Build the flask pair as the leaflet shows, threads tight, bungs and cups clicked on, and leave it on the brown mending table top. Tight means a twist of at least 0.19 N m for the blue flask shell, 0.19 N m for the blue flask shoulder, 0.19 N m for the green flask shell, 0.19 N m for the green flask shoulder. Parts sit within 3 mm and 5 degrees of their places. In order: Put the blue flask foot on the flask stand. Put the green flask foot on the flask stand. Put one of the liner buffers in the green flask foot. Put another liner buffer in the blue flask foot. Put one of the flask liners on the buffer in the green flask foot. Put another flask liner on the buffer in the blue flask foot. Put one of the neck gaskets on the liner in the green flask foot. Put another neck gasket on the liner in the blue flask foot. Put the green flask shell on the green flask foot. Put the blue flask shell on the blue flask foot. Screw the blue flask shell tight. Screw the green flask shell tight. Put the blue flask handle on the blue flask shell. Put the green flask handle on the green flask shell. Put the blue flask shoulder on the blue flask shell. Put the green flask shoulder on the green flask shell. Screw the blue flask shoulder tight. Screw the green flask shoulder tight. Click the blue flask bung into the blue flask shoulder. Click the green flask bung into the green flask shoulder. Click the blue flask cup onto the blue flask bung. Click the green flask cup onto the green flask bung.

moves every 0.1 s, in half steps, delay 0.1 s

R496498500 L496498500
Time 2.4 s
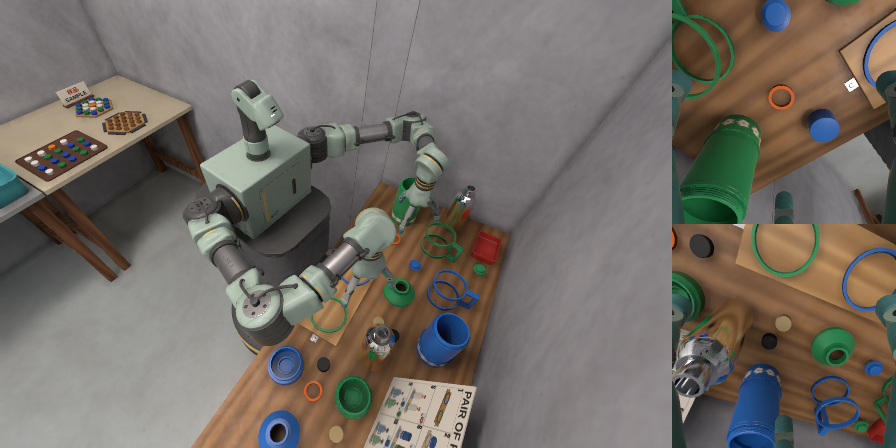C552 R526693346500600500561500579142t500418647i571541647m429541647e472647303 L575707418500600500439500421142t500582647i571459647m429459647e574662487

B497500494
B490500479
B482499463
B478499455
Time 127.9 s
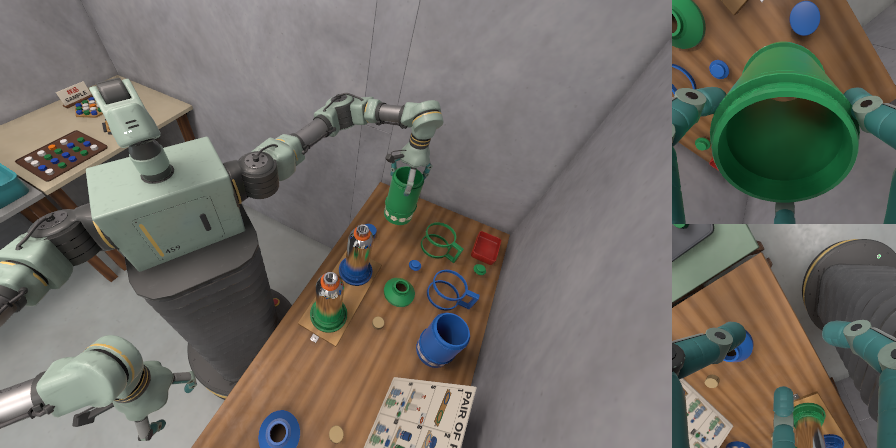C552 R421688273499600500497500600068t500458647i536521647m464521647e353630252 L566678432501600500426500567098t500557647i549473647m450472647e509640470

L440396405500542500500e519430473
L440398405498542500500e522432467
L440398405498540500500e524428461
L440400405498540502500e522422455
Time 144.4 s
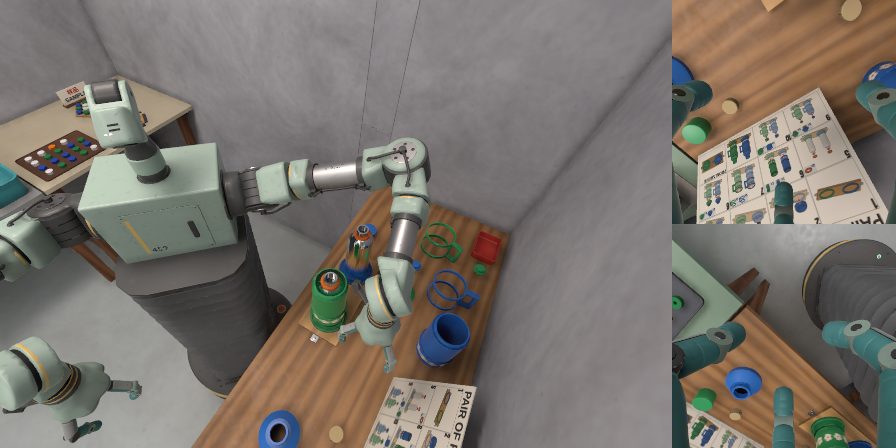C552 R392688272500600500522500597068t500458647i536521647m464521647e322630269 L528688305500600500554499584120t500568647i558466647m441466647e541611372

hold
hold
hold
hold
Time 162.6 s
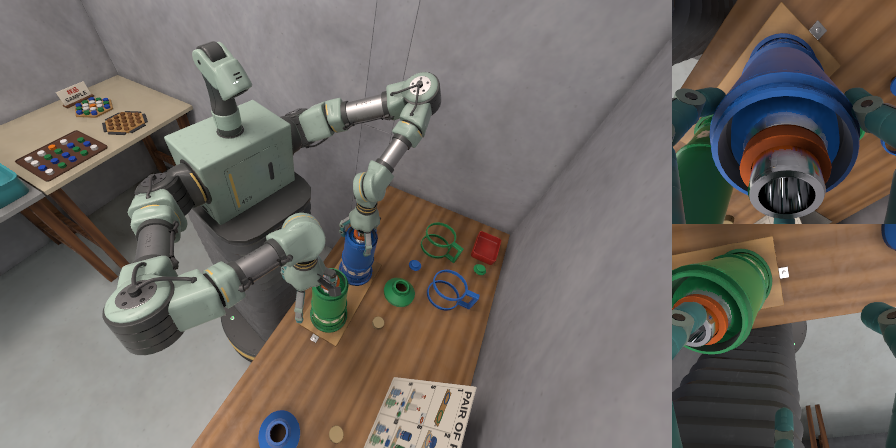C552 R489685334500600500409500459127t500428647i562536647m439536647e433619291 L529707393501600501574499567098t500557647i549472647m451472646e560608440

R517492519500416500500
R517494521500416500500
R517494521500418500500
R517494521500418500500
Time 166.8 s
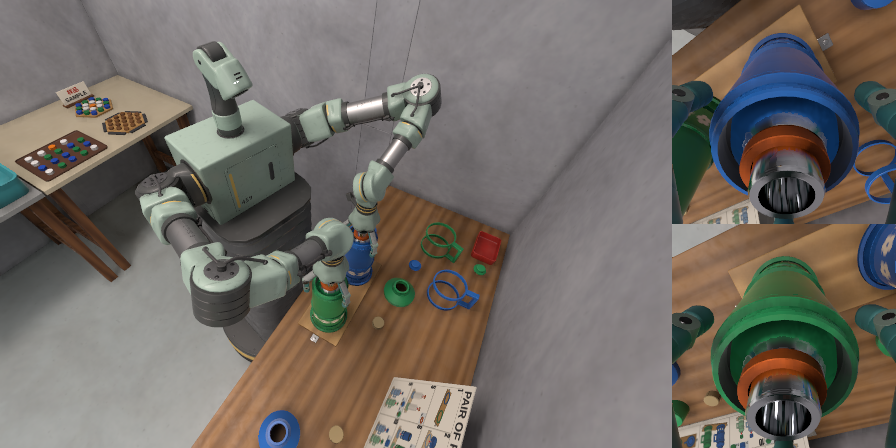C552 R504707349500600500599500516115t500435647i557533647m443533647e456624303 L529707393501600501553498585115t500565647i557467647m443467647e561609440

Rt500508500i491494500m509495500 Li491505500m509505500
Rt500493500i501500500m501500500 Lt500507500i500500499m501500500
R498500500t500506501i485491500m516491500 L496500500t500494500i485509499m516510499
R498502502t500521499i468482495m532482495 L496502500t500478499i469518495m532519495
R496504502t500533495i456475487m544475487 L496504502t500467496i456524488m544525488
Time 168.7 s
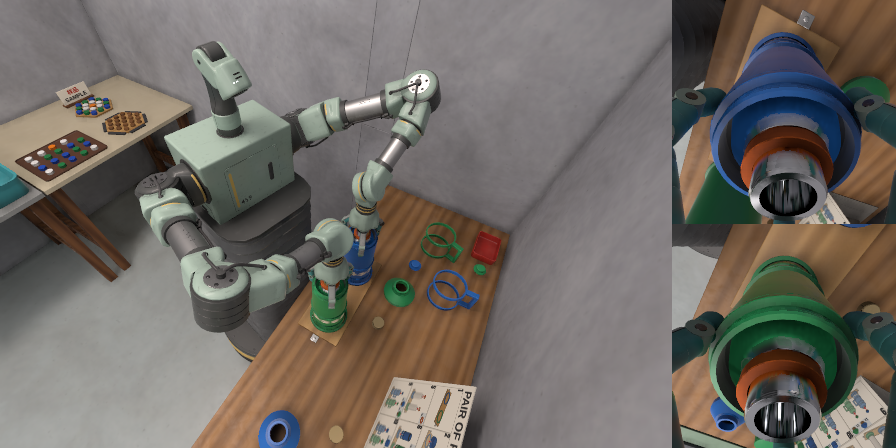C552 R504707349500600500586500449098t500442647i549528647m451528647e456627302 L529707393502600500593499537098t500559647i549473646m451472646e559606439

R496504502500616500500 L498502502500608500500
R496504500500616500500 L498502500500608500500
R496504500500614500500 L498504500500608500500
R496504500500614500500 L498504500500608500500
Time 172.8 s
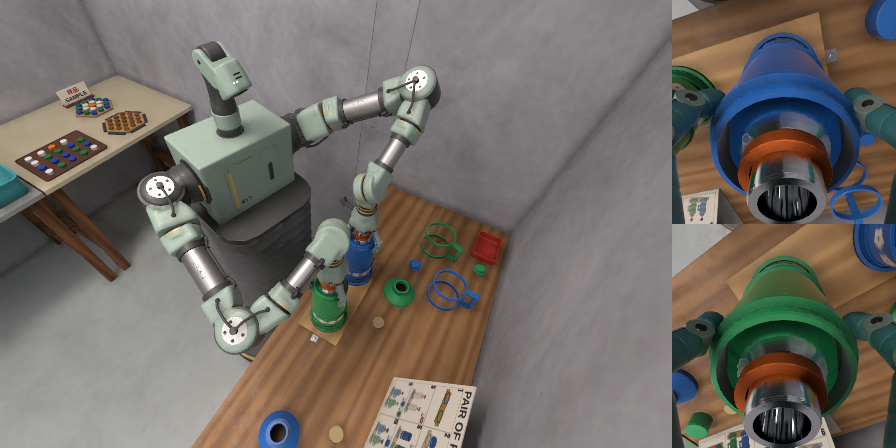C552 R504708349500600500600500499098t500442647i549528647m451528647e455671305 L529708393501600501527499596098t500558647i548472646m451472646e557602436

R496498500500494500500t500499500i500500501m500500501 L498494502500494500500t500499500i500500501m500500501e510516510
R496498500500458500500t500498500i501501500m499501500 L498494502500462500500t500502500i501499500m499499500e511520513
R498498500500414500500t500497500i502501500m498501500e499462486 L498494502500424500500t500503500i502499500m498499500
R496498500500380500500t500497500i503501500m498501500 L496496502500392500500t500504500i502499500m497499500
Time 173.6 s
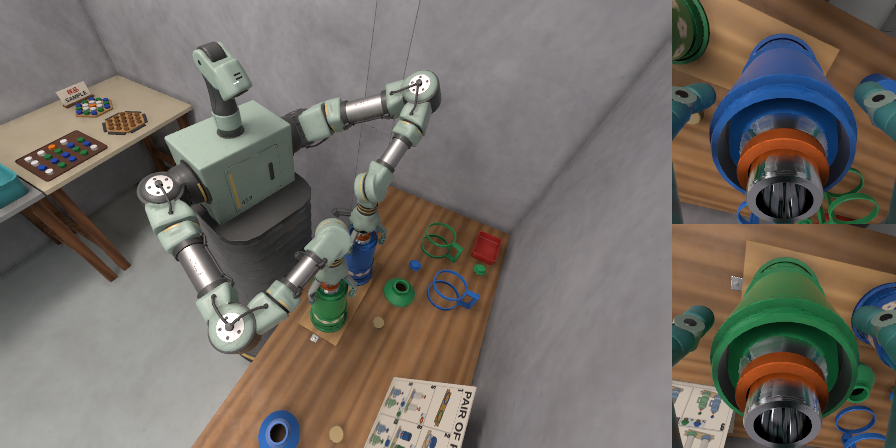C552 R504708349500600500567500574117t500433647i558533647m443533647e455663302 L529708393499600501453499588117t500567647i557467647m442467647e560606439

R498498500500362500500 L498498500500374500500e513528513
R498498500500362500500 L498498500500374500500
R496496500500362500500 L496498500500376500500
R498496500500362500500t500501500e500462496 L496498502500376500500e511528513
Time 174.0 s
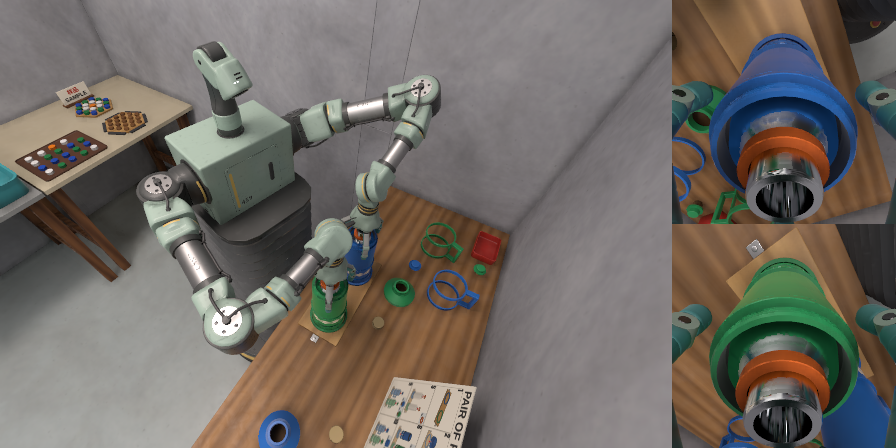C552 R504708349500600500495500600120t500432647i559534647m441534647e455655300 L529708393499600501407498536119t500567647i558466647m441466647e562610442

R496498500500364500500 L496498502500376500500
R498498502500364500500 L498498502500374500500
R498498500500362500500 L498498500500374500500
R498498502500362500500 L496498500500374500500e502508502
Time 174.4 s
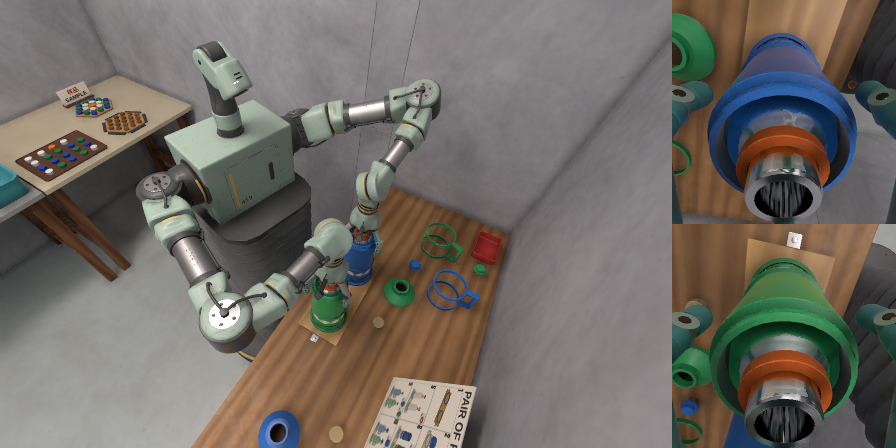C552 R504708349500600500427500568119t500433647i559534647m441534647e455648299 L529708393498600500406498467119t500567647i558466647m441466647e563614444

R496498500500362500500 L496498500500376500500
R496496500500362500500 L496496500500376500500
R496496500500362500500 L496496500500376498500e500500496
R496496500500362500500 L496498502500374500500
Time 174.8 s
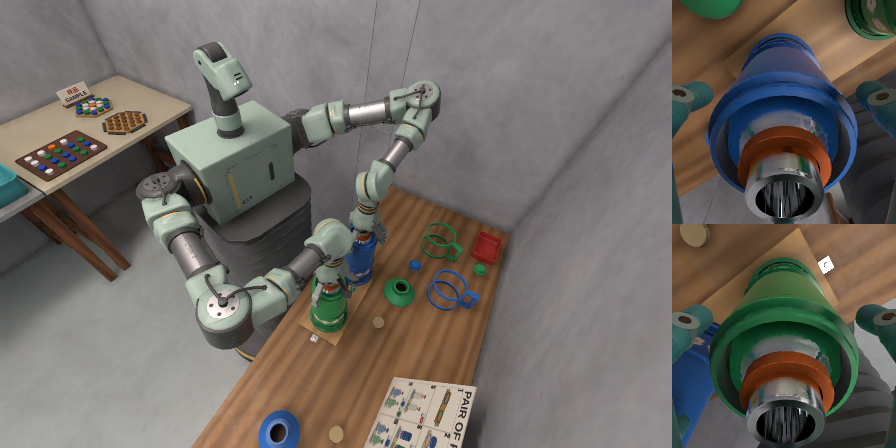C552 R504708349500600500400500497119t500433647i559534647m441534647e455641300 L529708393499600499450498414119t500567647i558466647m441466647e564616445

R496498502500362500500 L496498502500374500500
R496498500500362500500 L498498500500374500500e498498494
R498498500500362500500 L498498500500376500500
R498498500500362500500 L498498500502376500500
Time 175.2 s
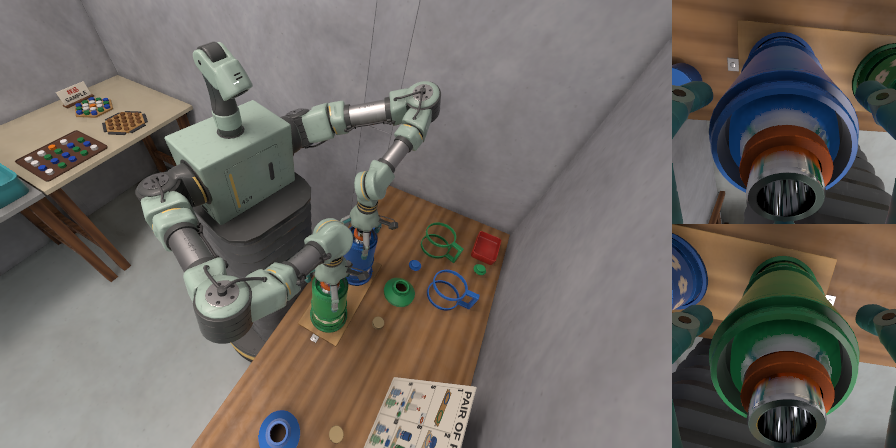C552 R504708349500600500431500427119t500433647i559534647m441534647e456635300 L529708393500600498518498402119t500567647i558466647m441466647e564616446

R496498500500362500500 L496498500500376500500e498498492
R496498500500362500500 L496498500500374500500
R496496500500362500500 L496496500500374498500
R498496500500362500500 L496496500500374500500e500500494
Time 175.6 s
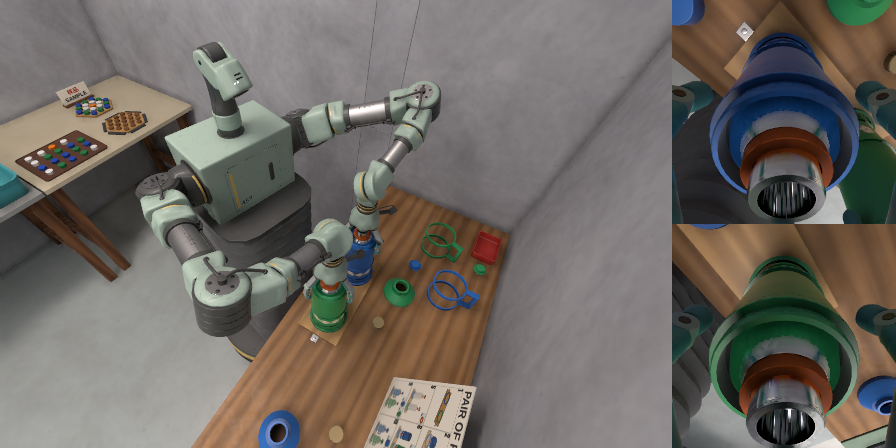C552 R504708349500600500502500400119t500433647i559534647m441534647e456630302 L529708393501600499577499437119t500567647i558466647m441466647e564616445

R498498500500362500500 L496498500500376500500
R498498500500362500500 L498498500500376500500
R496498500500362500500 L498498500500376500500e498500492
R496496500500362500500 L498498500500374500500
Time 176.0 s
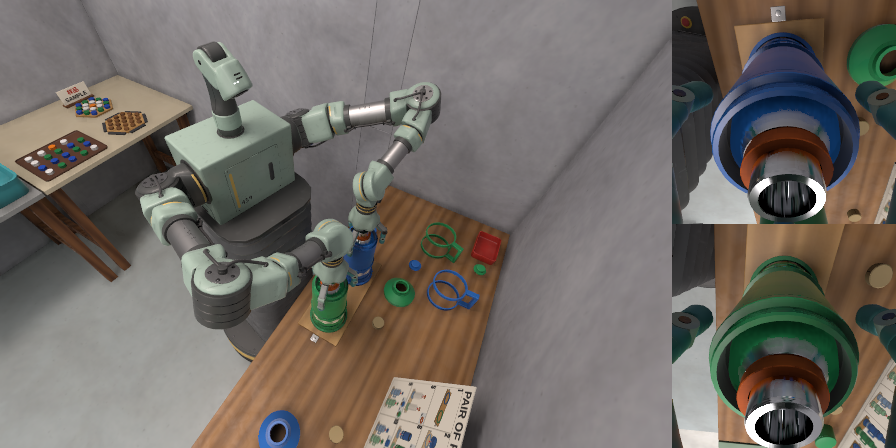C552 R504708349500600500572500430119t500433647i559534647m441534647e457625303 L529708393501600500600499502119t500567647i558466647m441466647e564616444

R496498502500362500500 L496496500500374500500
R496498500500362500500 L496498500500374500500
R498498500500370500500 L496498500500382500500
R498498500500406500500 L498498502500414500500
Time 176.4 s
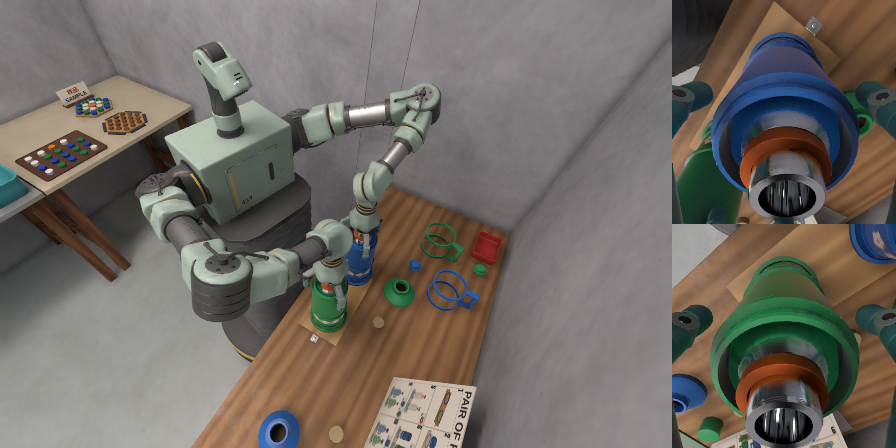C552 R504708349500600500600500501119t500433647i559534647m441534647e457621304 L529708393501600501575499566119t500567647i558466647m441466647e564617444

R498498500500448500500
R496498500500480500500
L496498500500496500500
hold
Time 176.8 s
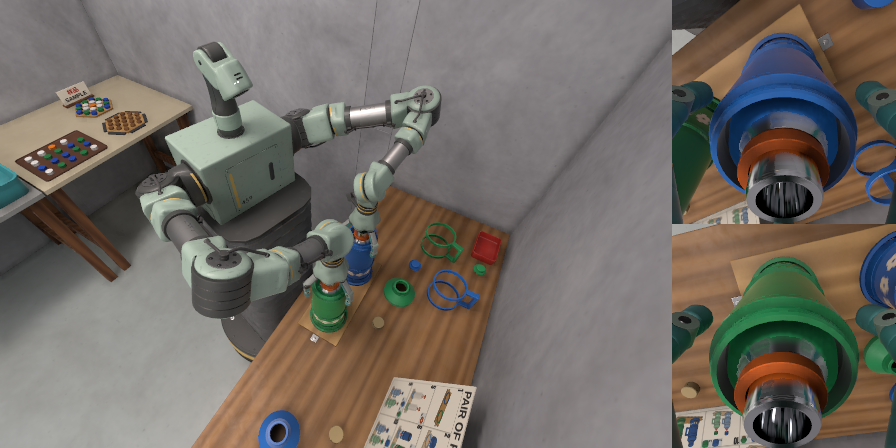C552 R504708349500600500595500533119t500433647i559534647m441534647e457620305 L529708393501600501553499585119t500567647i558466647m441466647e565619445

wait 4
L496498500
hold
hold
Rt500508500i494497500m507496500 Lt500490500i493504500m507504500
Rt500511500i491495500m510495500 Lt500487500i490506500m510505500
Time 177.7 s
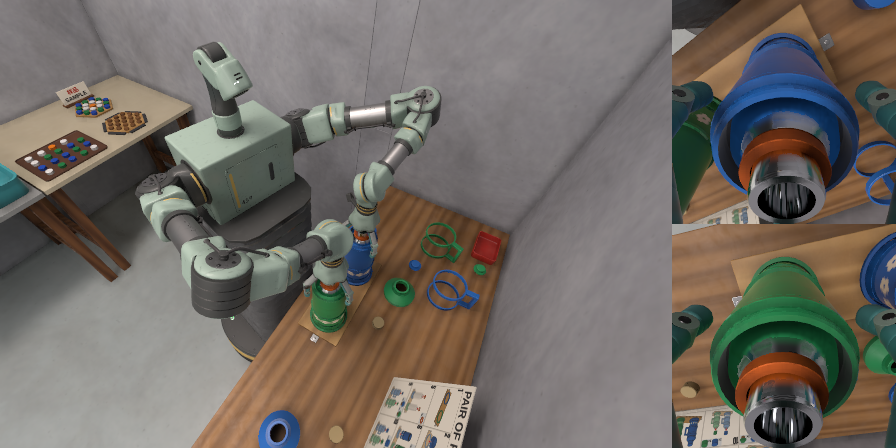C552 R504708349500600500595500533119t500433647i559534647m442534647e457620305 L529708393501600501552499585118t500567647i558466647m441466647e565619444

Rt500510500i491495500m510495500 Li490506500m510505500
Rt500506500i492495500m504498500 Lt500502500i496502500m504502500
Rt500499500m506496500 Lt500500501i493504500m507504500
R498500502t500512500i478487498m523486498 L496500500t500485500i476514498m524514498
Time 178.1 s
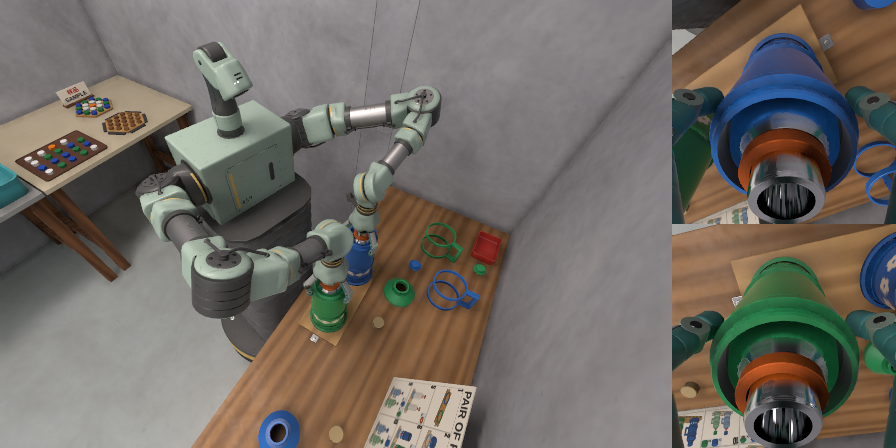C552 R504708349500600500595500533102t500442647i551530647m449530647e457620305 L529708393501600501552499585103t500560647i550471647m449470647e565619444

R498502502t500526497i462478492m539478491 L496502500t500471497i461523490m539523491
R496504502t500532496i458476489m542477488 L496504500t500468495i457524487m543524488
R496506500 L496506502
hold
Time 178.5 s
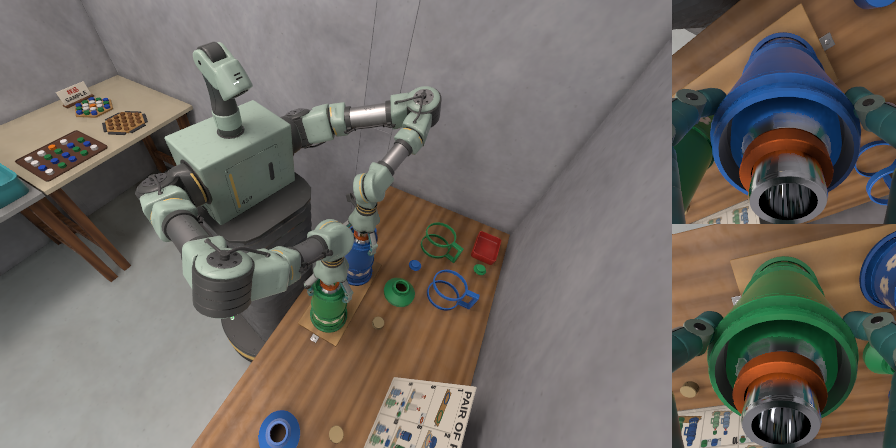C552 R504708349500600500595500533098t500442647i550528647m451527647e458620305 L529708393501600501552499585098t500558647i548472647m451472647e565619444

hold
L498504502i459524488
hold
R496508500 L498506502t500470497i460523489m541522489
R496508500500520500500 L496506502502518500500
R496506500500554500500 L496506502502548500500
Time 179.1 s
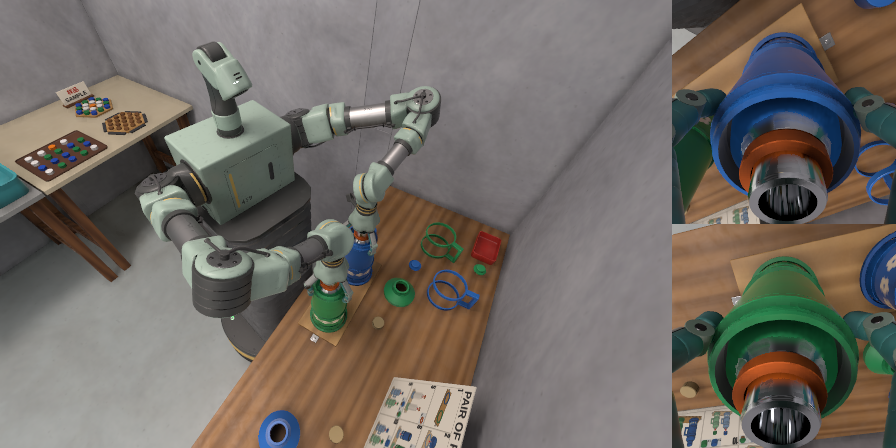C552 R504708349500600500595500533098t500442647i550528647m451527647e458620305 L529708393501600501552499585098t500558647i548472647m451472647e565619444

R496504500500588500500 L496504502500578500500
R496504500500608500500 L498504502500596500500
R494504502500614500500 L498504502500604500500
R496506502500616500500 L498504500500606500500
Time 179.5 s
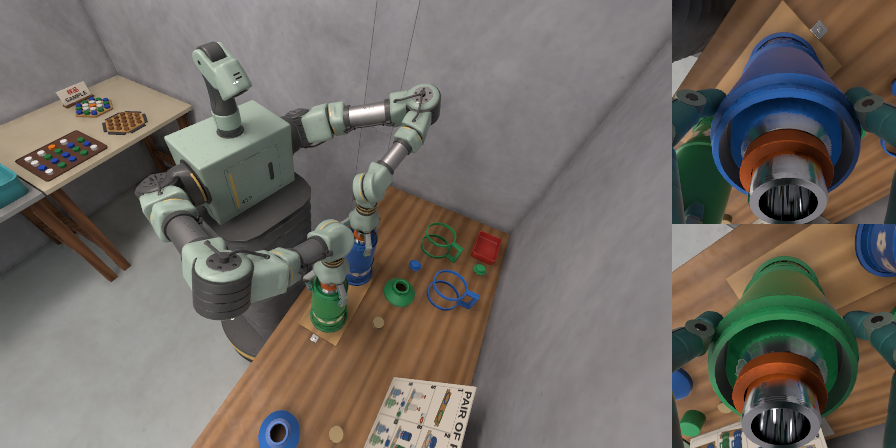C552 R504708349500600500600500495098t500442647i550528647m452527647e457621305 L529708393501600500578499563098t500558647i548472647m450473647e564617443

R496504502500616500500 L496504500500606500500
R496504502500616500500 L496502500500606500500
R496504502500616500500i459476489m540476489 L498502500500606500500
R496506502500616500500 L498504500500606500500
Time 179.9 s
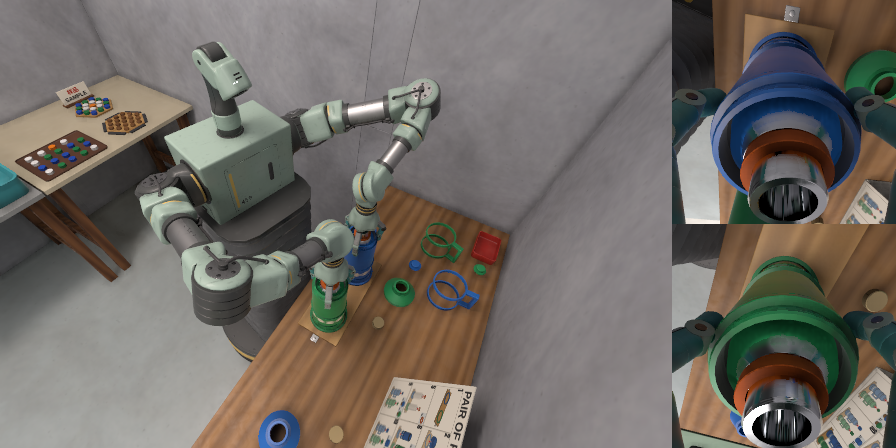C552 R504708349500600500577500436098t500442647i550528647m451527647e457624304 L529708393501600500600499509098t500559647i549473647m451473647e562613442

R496504500500618500500 L498504500500606500500m540521490
R496504500500618500500 L496502500500606500500
R496504502500616500500 L496502500500606500500
R496506502500616500500 L496502500500604500500
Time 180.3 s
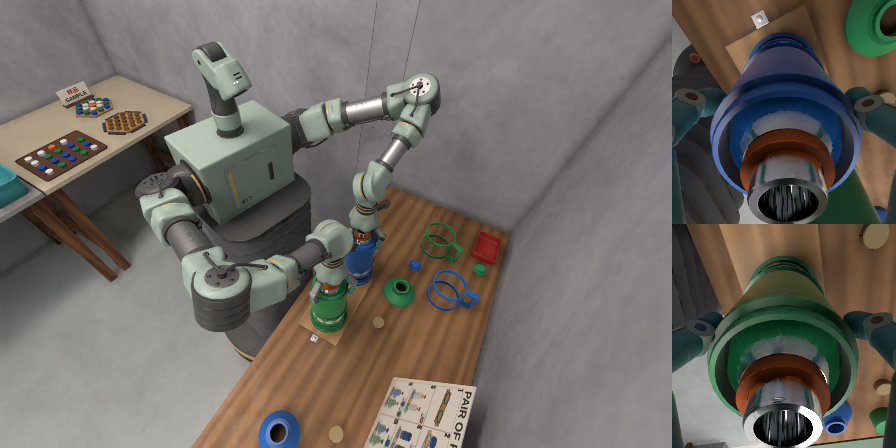C552 R504708349500600500522500403098t500442647i550528647m451527647e456627302 L529708393501600499588499452098t500559647i549473647m451472647e561609440

R498504502500616500500 L496504500500604500500
R498504502500616500500 L498504500500606500500
R498504502500616500500 L498504500500606500500
R498504500500616500500 L498502500500606500500
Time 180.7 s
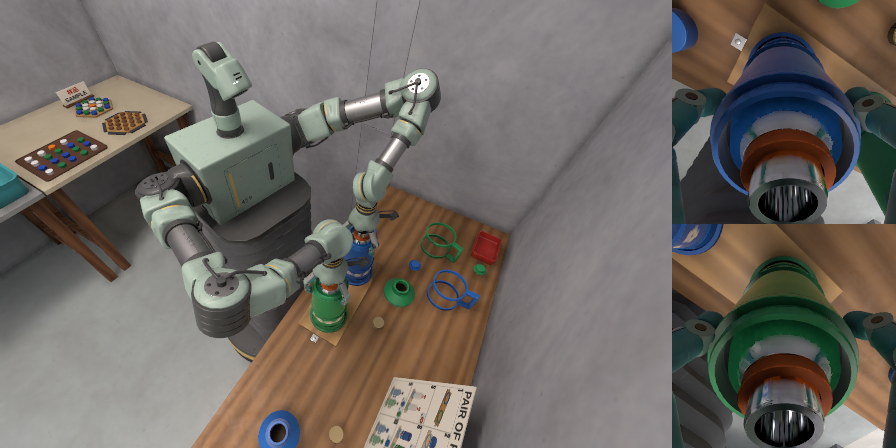C552 R504708349500600500459500409098t500442647i550528647m451527647e456631301 L529708393500600499547499412098t500558647i549472646m451472647e559605439

R498504500500618500500 L496502500500606500500
R496506498500618500500 L496502500500606500500
R496504498500618500500i460475489 L496504500500606500500
R496504498500616500500 L496504500500606500500
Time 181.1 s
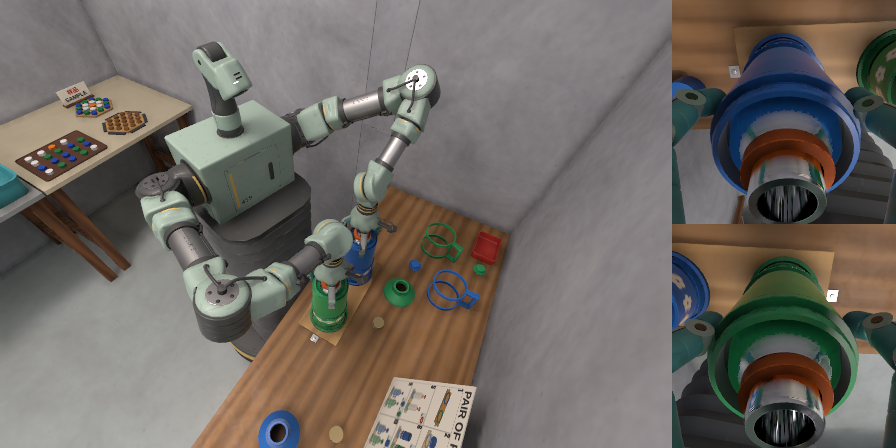C552 R504708349500600500412500452098t500442647i550528647m451527647e456635300 L529708393500600499489499401098t500558647i549472647m451472646e557602437

R498504498500616502500 L496504500500604500500
R498506498500616502500 L496502500500604502500
R498504498500616500500 L496502500500604502500
R496506498500618500500 L496504502500606500500
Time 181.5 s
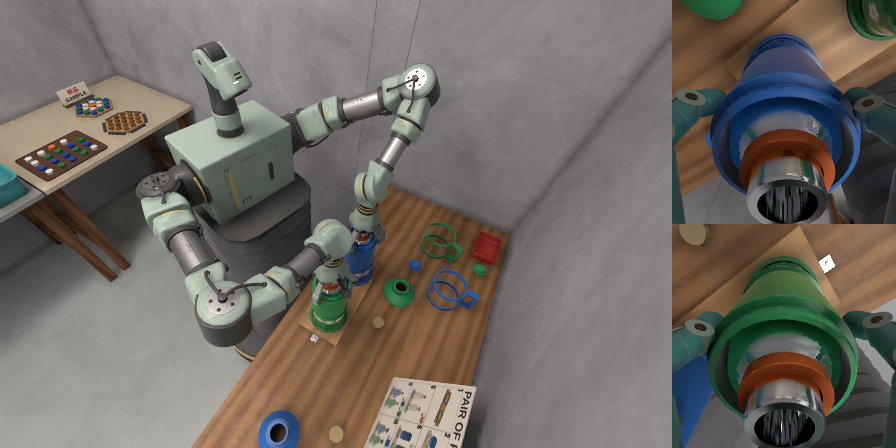C552 R504708350500600500401500515098t500442647i550528647m451527647e455640300 L529708393499600499436499423098t500558647i549472646m451472646e557601437

R496504498500618500500 L494504502500606500500
R496504498500618502500 L494502502500606500500t500470496m541522489
R496504500500616500500 L494502502500606500500
R496506500500616500500 L494504502500606500500
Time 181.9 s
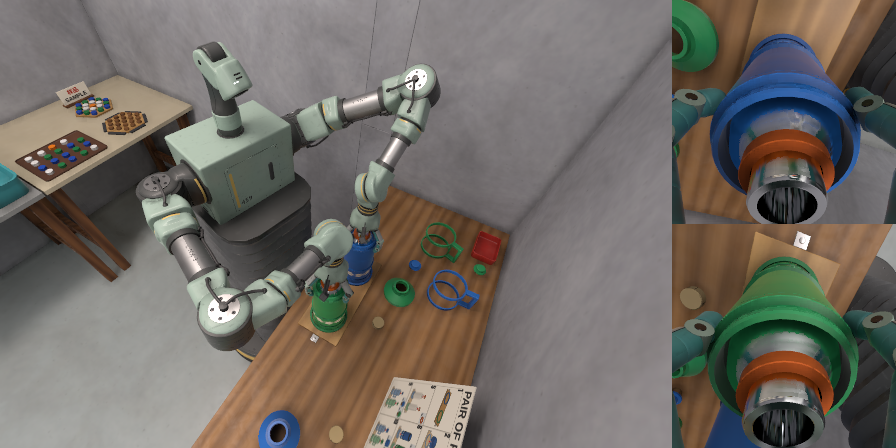C552 R504709349500600500431500572098t500442647i550527647m451527647e455645299 L529708393499600500404499471098t500558647i549472646m451472646e557601436

R494506498500616500500 L494504502500606500500
R494504498502618500500 L494504502502606500500
R494504498500618500500 L496502502502604500500
R494506498500618500500 L496504502502604500500
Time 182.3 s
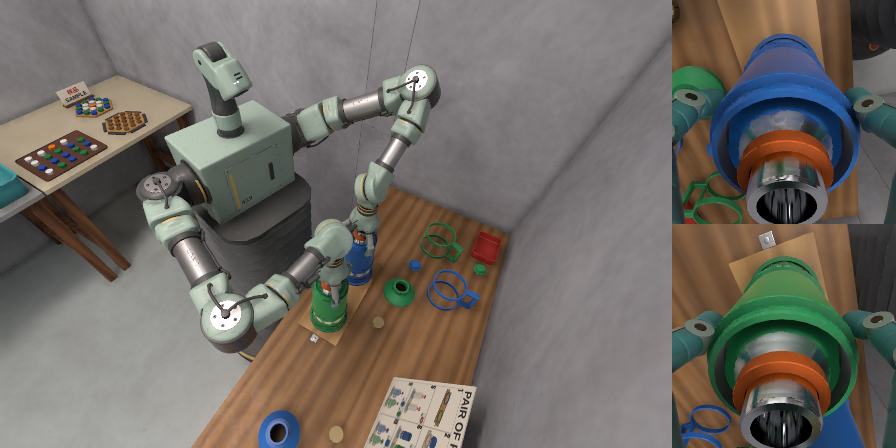C552 R505709349500600500488500599098t500442647i550528647m451527647e455651300 L529708393499600500405499530098t500558647i549472647m451472646e557602436

R494506500500616500500 L496502502500604502500
R494506500500616500500 L496502502500606500500t500471497m540521490
R494506500500616500500 L496502502500606500500
R494504500500616500500 L494504502502606500500
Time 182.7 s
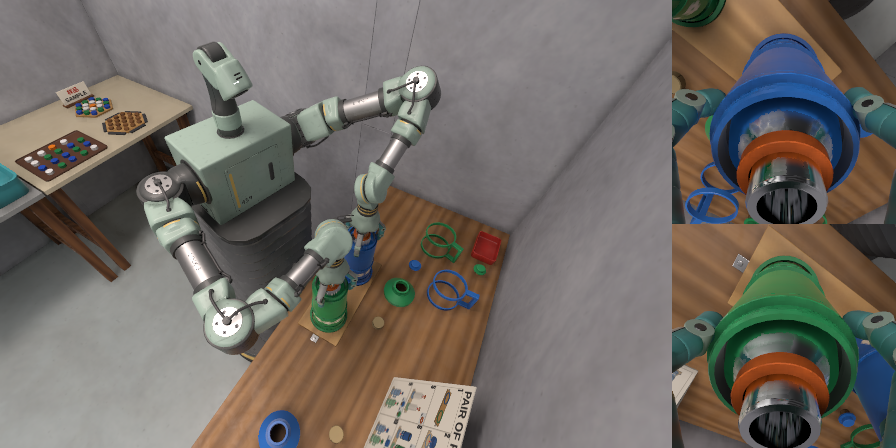C552 R505709349500600500551500586098t500442647i550528647m451527647e455657300 L529709392499600501437499577098t500558647i549472647m451472646e557602436

R494504500502618500500 L496504502502606500500
R494506500502618500500 L496504504502604500500
R494506500500616500500 L496504504500604500500
R494506500500590502500 L496504504500582500500
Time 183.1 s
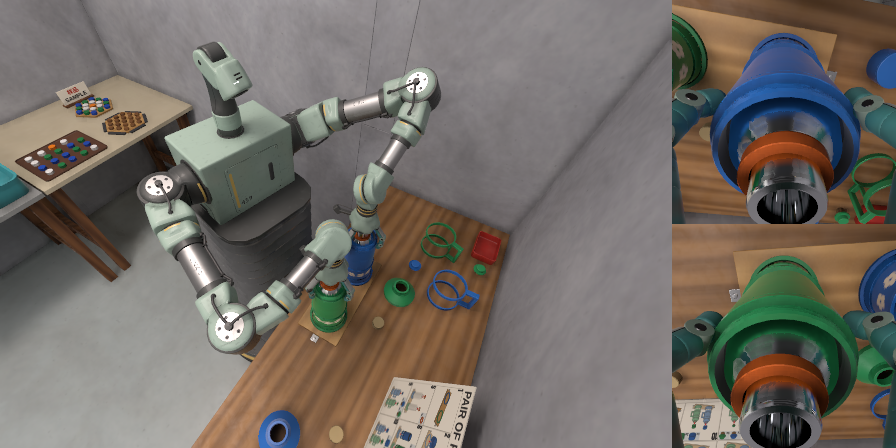C552 R505709349501600500593499538098t500442647i550528647m451527647e455663301 L529709392500600501491499600098t500558647i548472646m451472646e557603436

R494506502500556502500 L496504502500550500500
hold
hold
hold
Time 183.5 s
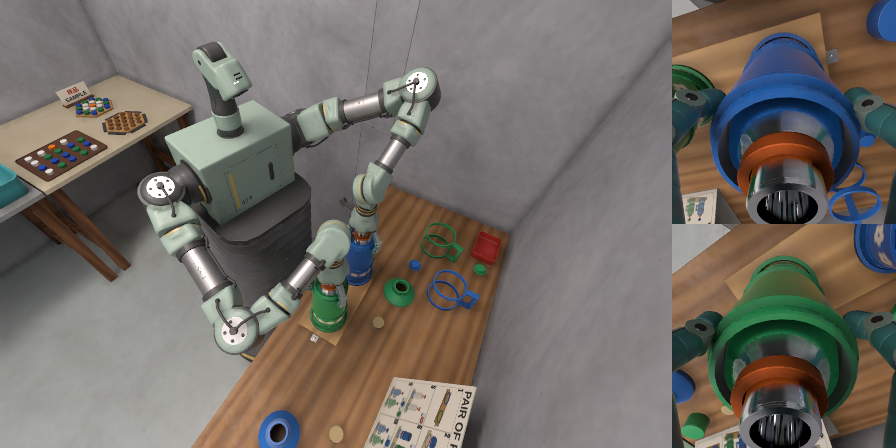C552 R505709349500600500600500499098t500442647i550528647m451527647e455672305 L529709392501600501526499597098t500558647i548472647m451472646e557603436

Ri460474489m539475488
R494504502t500520499i473482496m527483496 L498502502t500481499i473515496m528514496e510518504
R494500502t500505500i493496500m507496500 L498498504t500496500i493504500m507503500
R494498502500488500500t500499500i501501500m499501500 L498494504500488500500t500501500i501500500m499500500
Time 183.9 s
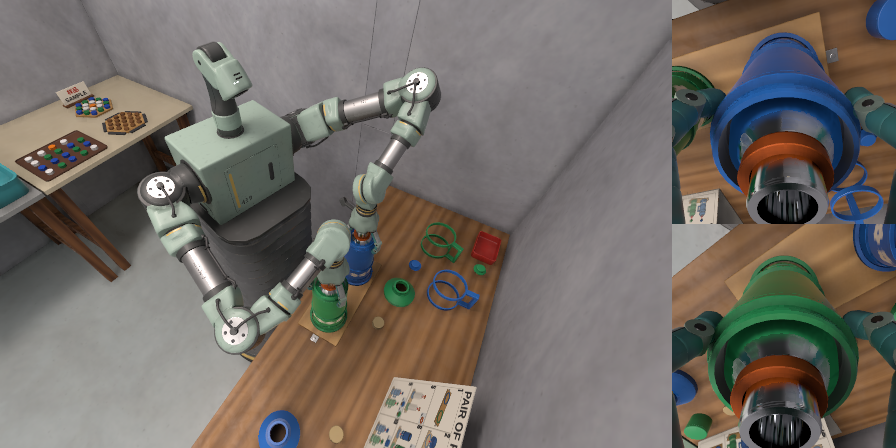C552 R505709349500600500600500498098t500442647i550528647m451527647e455672305 L529709392501600501527499596098t500559647i549472647m451472646e557603436

R494496502500448500500t500498500i502501500m498501500 L496494502500454500500t500502500i502499500m498499500
R494496500500406500500t500496500i503501500m498501500 L496494502500416500500t500503500i502499500m497499500
R496496500500376500500t500495500i504501500m496502500 L496496502500390500500t500505500i504498500m496498500e512522511
R496498500500366500500t500492500i508504500m492505500 L496496500500378500500t500508500i507495500m492496500
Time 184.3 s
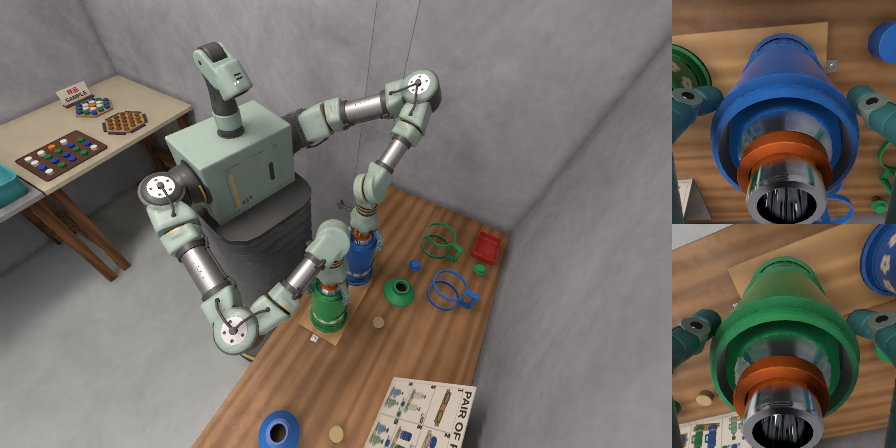C552 R504709349500600500596500529106t500438647i553530647m448529647e455670304 L529708393500600501499499600105t500562647i552471647m447470646e559605437

R498498500500364500500t500495500i505503500m493505500 L498498500500376500500t500505500i506496500m493496500
R498498500500364500500m496503500 L498498500500374500500m496498500e513528513
R498496500500362500500i500501500 L498498502500374500500m500499500
R498496500500362500500 L498498502500374500500m501500500
